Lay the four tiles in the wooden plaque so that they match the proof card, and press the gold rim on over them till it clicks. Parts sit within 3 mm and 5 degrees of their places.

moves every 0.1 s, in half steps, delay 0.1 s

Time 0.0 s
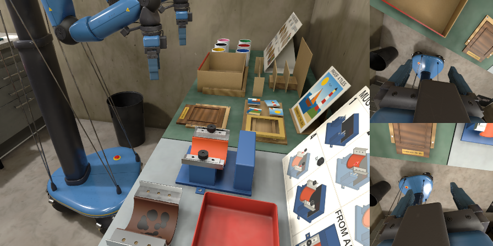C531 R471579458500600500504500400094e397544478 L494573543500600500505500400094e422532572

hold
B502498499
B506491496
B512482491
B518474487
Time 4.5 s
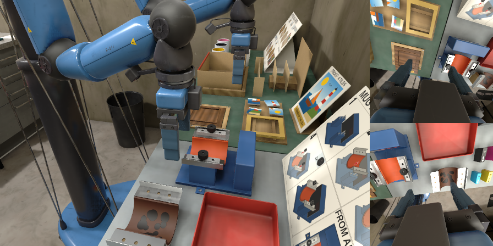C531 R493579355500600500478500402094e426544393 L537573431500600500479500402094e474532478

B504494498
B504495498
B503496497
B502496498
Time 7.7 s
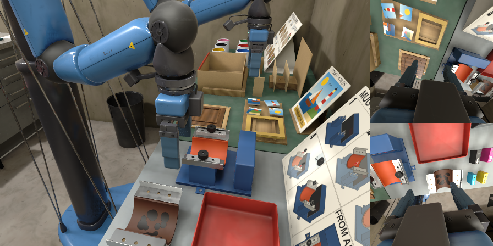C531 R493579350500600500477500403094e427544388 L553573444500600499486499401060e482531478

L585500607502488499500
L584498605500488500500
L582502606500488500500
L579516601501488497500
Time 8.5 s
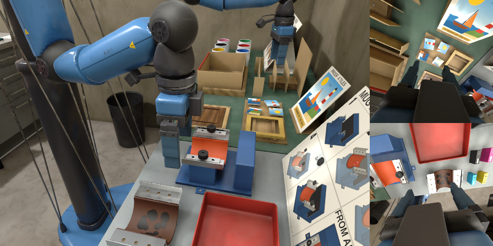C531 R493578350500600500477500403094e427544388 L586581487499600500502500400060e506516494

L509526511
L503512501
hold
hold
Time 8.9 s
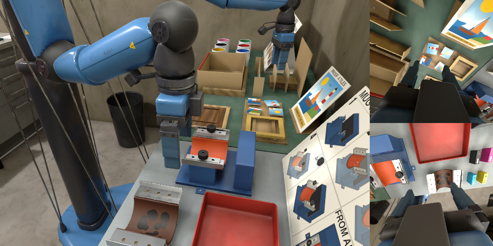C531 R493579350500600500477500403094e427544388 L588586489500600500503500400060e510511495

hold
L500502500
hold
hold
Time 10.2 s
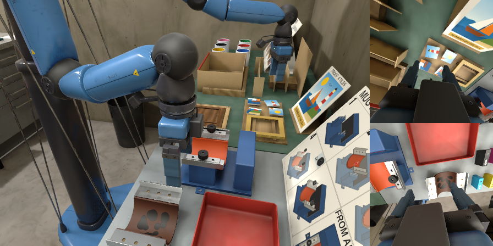C531 R493593350500600500477500403094e427556388 L588600489500600500503500400060e511523495

R498538501e500542500 L500538500e498544501
R500542500e500542500 L498542501e498542501
R500542500e500540500 L500542500e498542501
R500542500e500542500 L500542500e500542500
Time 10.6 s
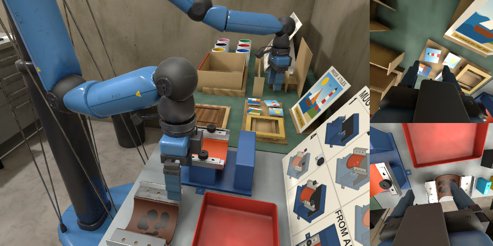C531 R493601350500600500477500403094e427563388 L588609489500600500503500400060e511530495

R500540500e500542500 L500540500e498542501
R500540500e500542500 L500540500e498542501
R500538500e500542500 L500538500e498544501
R500534500e502542499 L500534500e498546501
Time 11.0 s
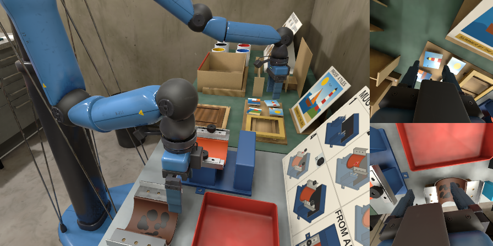C531 R493611350500600500477500403094e427575388 L588619489500600500503500400060e511542495

R500526500e503538498 L500526500e496544500
R500514500e502522499 L500514500e496526500
hold
hold
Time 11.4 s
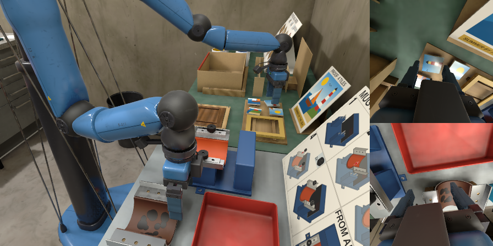C531 R494615350500600500477500403094e427581388 L588622489500600500503500400060e510548495

hold
hold
L500502500
L501506497
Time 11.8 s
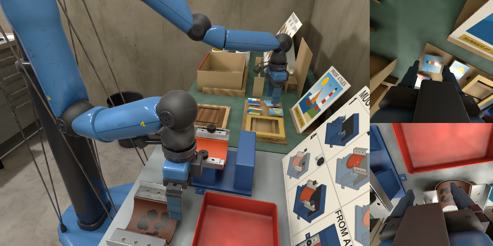C531 R493615350500600500477500403094e427580388 L588622489500600500503500400060e510548495

L501508494499502498500
L501512497499504498500
L499518498
L500514500
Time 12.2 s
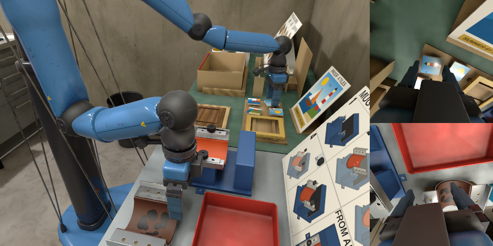C531 R493615350500600500477500403094e427580388 L588625489500600500501500400060e510547495

L500506500
hold
L500500500
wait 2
L500500500500500500489
hold
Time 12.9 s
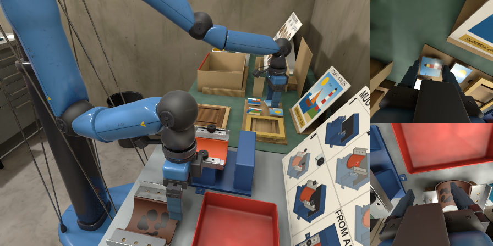C531 R493615350500600500477500403094e427580388 L588626489500600500501500400060e511546495

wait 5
L500498500500500500497
hold
hold
hold
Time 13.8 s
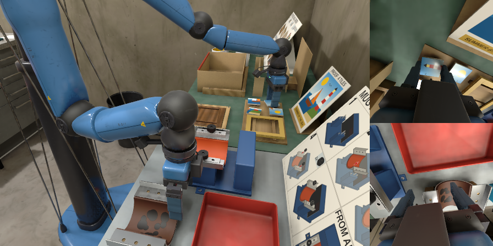C531 R493615350500600500477500403094e427580388 L589626489500600500501500400051e511546495

L500494500
L498486501
L494478499501504502500
L485474495501512502500
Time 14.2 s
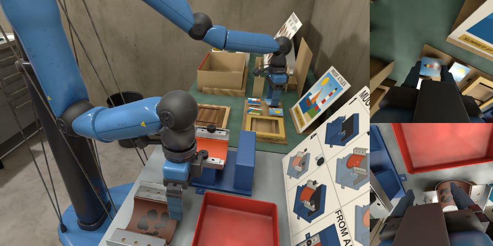C531 R493615350500600500477500403094e427580388 L588624489500600500501500400051e511547495

L460480485500530500500
L432490475500552500500
L404498464500572500500
L386500459498586501500
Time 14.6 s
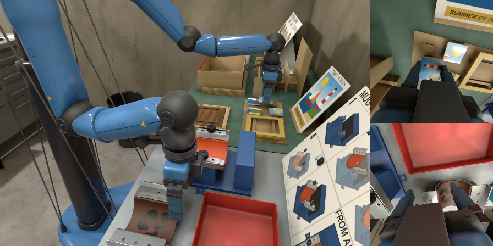C531 R494615350500600500477500403094e427580388 L578620484500600500472500404051e501558494

L378500457498592501500
L379500456500592500500
L377502456501592502500
L379502456501592502500
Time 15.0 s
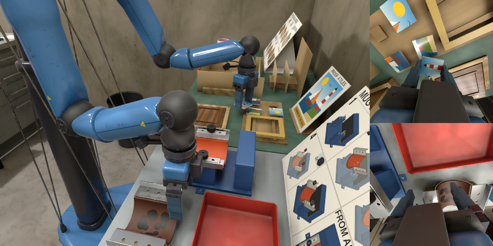C531 R493615350500600500477500403094e427580388 L552620475501600500417501444051e477573492

L383502459498590501500
L391504460498582501500
L413512468501566502500
L435520477501550502500
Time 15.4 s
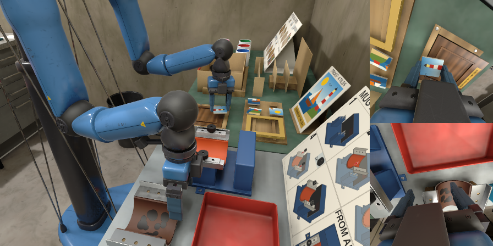C531 R493615350500600500477500403094e427580388 L527621466501600500400501504051e456580494

R500500500 L460522485499530503500
L481518493498514501500
L493512497500506500500
hold
